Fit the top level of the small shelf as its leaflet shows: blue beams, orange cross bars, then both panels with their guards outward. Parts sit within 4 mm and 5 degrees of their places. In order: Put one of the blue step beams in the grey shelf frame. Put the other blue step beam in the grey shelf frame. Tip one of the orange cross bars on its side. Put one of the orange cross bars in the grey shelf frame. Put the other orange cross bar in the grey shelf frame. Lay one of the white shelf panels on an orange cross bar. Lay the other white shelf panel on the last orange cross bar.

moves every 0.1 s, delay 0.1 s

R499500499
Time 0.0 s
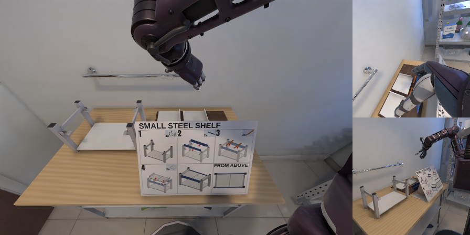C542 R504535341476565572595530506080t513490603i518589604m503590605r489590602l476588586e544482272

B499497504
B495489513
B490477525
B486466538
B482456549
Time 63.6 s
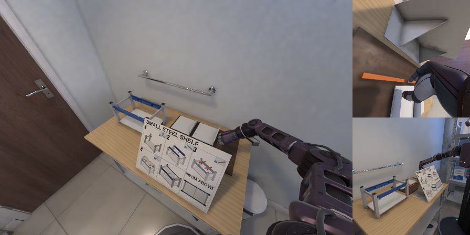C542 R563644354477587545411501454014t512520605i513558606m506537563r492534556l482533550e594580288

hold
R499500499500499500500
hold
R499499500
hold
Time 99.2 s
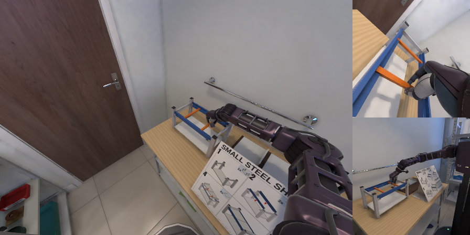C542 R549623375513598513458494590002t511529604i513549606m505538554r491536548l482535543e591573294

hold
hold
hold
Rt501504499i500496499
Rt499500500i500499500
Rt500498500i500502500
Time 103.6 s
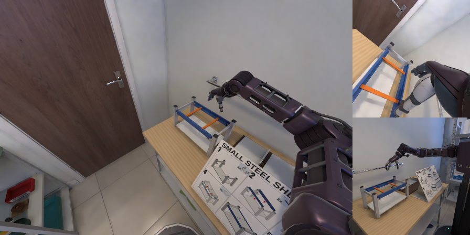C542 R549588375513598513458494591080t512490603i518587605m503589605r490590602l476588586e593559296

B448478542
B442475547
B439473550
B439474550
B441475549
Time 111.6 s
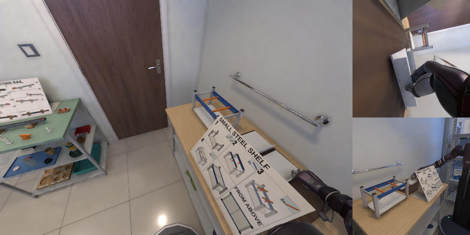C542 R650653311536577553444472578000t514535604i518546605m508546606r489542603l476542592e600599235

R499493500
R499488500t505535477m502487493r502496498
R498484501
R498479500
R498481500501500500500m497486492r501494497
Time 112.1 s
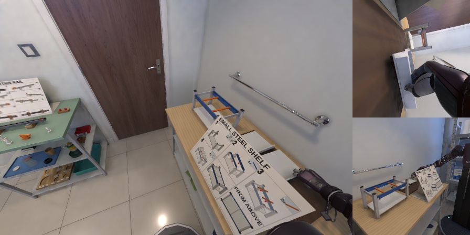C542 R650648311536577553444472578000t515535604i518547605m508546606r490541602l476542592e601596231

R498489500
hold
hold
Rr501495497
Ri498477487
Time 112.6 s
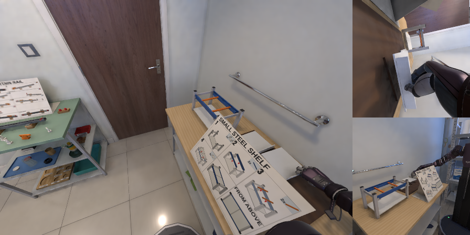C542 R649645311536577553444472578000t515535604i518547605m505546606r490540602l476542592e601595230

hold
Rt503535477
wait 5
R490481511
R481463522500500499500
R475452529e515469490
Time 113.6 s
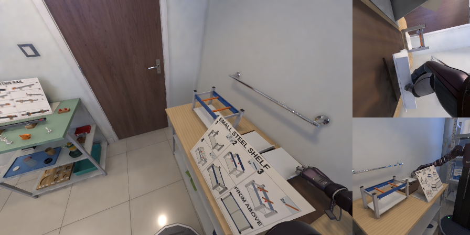C542 R648641313536577553444472578000t514535604i518547605m505546606r489541602l476542592e603591227

R474453530e517464497
R474453530501499500500
R475453530
R475453530
R475453530
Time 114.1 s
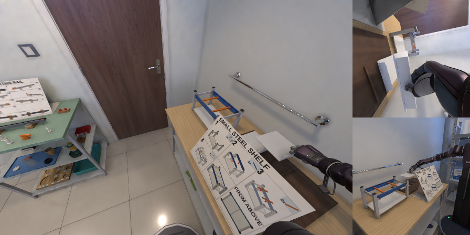C542 R636619328536576553443473578000t514535604i518547605m505546606r489541602l476542592e611572228

R474453530500499499500
R474453529
R473454531
R472457532
R469465535
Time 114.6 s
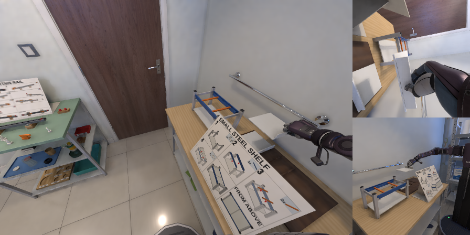C542 R624597342537576553442474577000t514535604i518547605m505546606r489541602l476542592e614552239

R466474539501499500500
R464490542
R464503544
R463513544
R463516544500500499500
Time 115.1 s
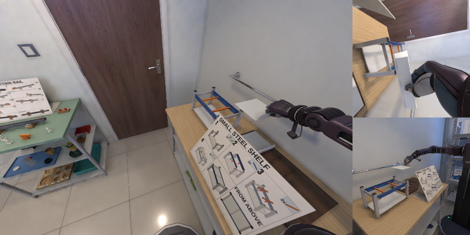C542 R608591362536576554441474577000t514535604i518547605m505546606r489541602l476542592e613553258

R462518543
R463518543
R465518542
R466519540501499500500
R471520534
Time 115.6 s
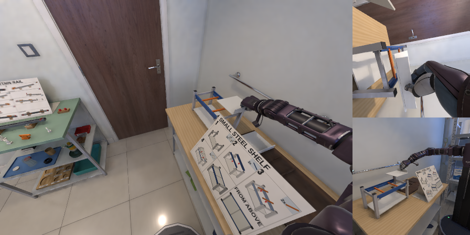C542 R591600384537576553441475577000t514535604i518547605m505546606r489541602l476542592e604560281

R477520527
R486513515500500499500
hold
hold
R500498498501500500500
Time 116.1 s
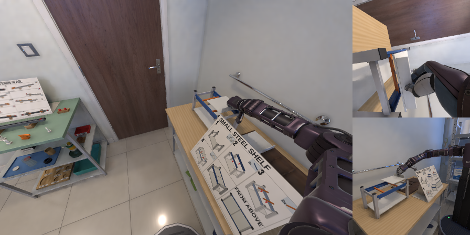C542 R583607393537576553440475576000t514535604i518547605m505546606r489541602l476542592e598564289

hold
R499499499
hold
hold
hold
R500498497
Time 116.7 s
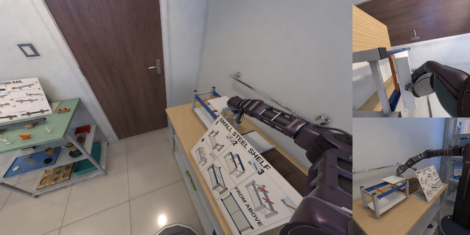C542 R583607393537576554440475576000t514535604i518547605m505546606r489541602l476542592e598564289

hold
hold
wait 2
R498500500
R498502501
R497504502
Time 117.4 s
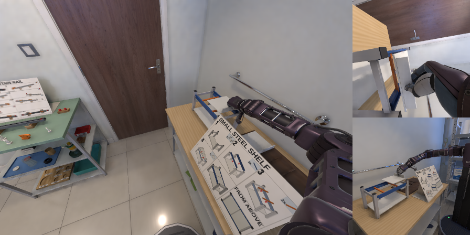C542 R583607393537576554440475576000t514535604i518547605m505546606r489541602l476542592e598564289

hold
R498501500
R499501499
R499503499
R499504499
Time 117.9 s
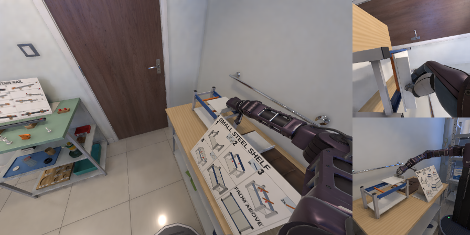C542 R583609394537576554440475576000t514535604i518547605m505546606r489541602l476542592e597565290

R499504498
R499504498
R499504498
R499505499
R499505499
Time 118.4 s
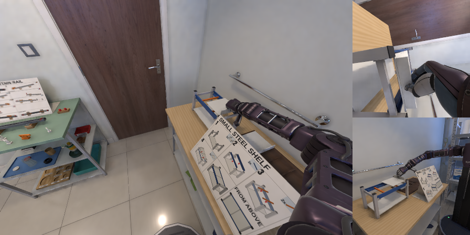C542 R583612394537576554440475576000t514535604i518547605m505546606r489541602l476542592e596567290

R499505499
R499504498
R499503498
R499503497
R500502496
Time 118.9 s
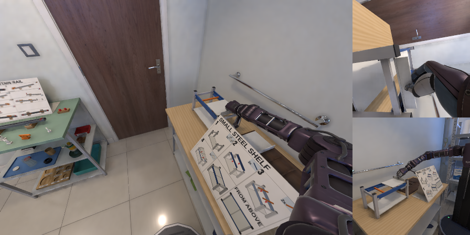C542 R583615393537576554440475576000t514535604i518547605m505546606r489541602l476542592e596568290

R500502496
R501501497
R500501498
R498501498
R497501498
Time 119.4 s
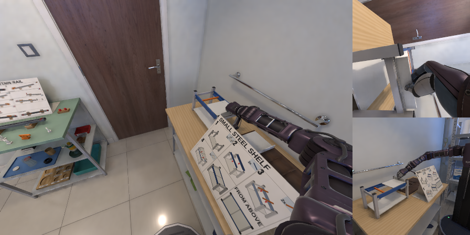C542 R583616393537576554440475576000t514535604i518547605m505546606r489541602l476542592e596569290

R498502499
R499501499
R500501499
R499500499
hold
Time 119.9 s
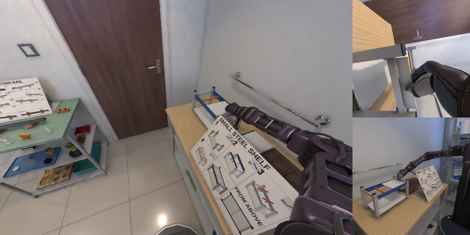C542 R583618393537576554440475576000t514535604i518547605m505546606r489541602l476542592e596570290

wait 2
R500499498t502521490i499487494m500492496r501497498
Rt500502500i500499500m500499500r500499500
Rt500498500i500502500m500502500r500502500l500502500
Rt500497500i500504500m500504500r500505500l499504500
Rt499491499i500508499m500509499r500512500l500511500
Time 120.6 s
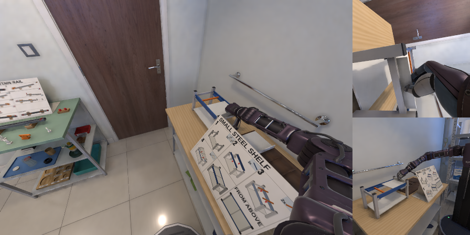C542 R583618393537576554440475576004t514532604i518550606m505549606r490543602l476544592e596570290

Rt499489500i499509500m499509499r500511500l500514500
Rt499492500i499504500m499505499r500508500l501510500
Rt499497501r500505500l501506500
hold
hold
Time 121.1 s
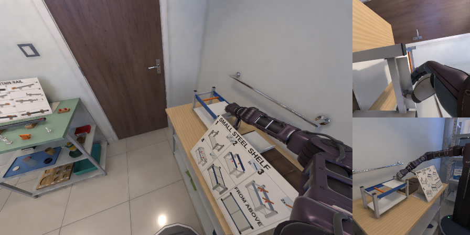C542 R584618393537576554440475576020t513523605i517556605m504556605r489555602l477558592e596570290

R498498499
R498497499m499500500
R499492499
R499485499
R499473499e505482499
R499461499
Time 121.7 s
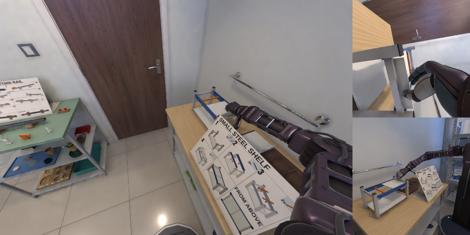C542 R583614393537576554440475576020t513523605i517556605m503556605r489556602l477558592e597566289

R500452499
R499448498
R499448498
R498448499
R499458499
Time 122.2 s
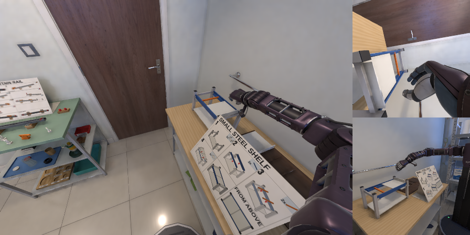C542 R583588393537576554440475576020t513523605i517556605m503556605r489556602l477558592e600556288

R499476499
R499491499
hold
hold
hold
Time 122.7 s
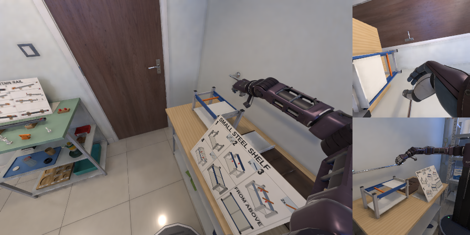C542 R583582393537576554440475576020t513523605i517556605m503556605r489556602l477558592e600554288

hold
hold
R498500500
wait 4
B503502497
B509505493
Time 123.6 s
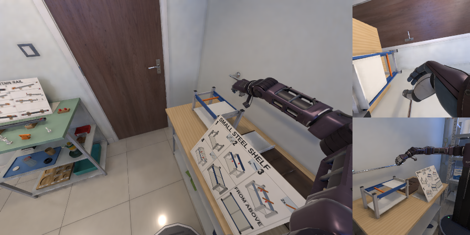C542 R583582393536576554440475576020t513523605i517556605m503556605r489556602l477558592e599554288

B516509487
R497500501 B523513481
B530517475
B536520471
B542524466
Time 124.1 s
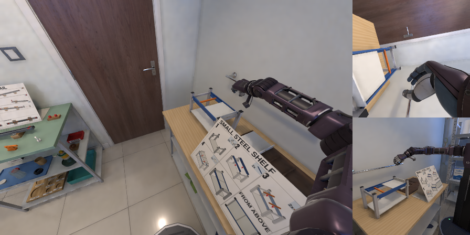C542 R583582393537576554440475576020t513523605i517556605m503556605r489556602l477558592e599554289

B548527461
B553528457
B557530454
B560532451
B563534449
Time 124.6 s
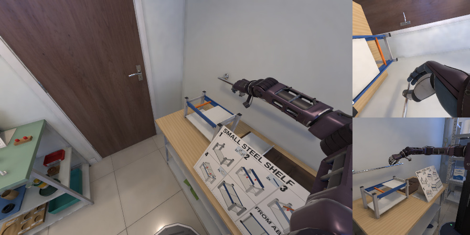C542 R583582393537576554440475576020t513523605i517556605m503556605r489556602l477558592e600554288

B565534448
B565535448
B565535448
B565534447
B563533448
